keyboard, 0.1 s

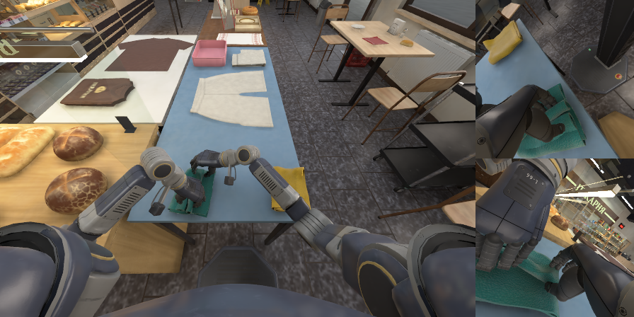R -153 570 336, -41 91 1, -88 -40 24, 32, tips 15 24 125, 23 70 128, 4 73 128, -14 74 124, -31 76 112. L -185 568 207, -42 91 0, -91 -42 1, 36, tips 15 -24 125, 21 -74 127, 4 -75 126, -13 -74 123, -30 -77 112. Base. Head 0 54. Camera 614, 0 81 58, 100 0 0

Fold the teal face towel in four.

R> a1 r1 l1 z38 index -1 2 0 ring 1 1 -1 little 1 1 0 L> a1 r1 l1 z36 index 0 -2 0 middle 0 -3 0 little 1 -1 -1
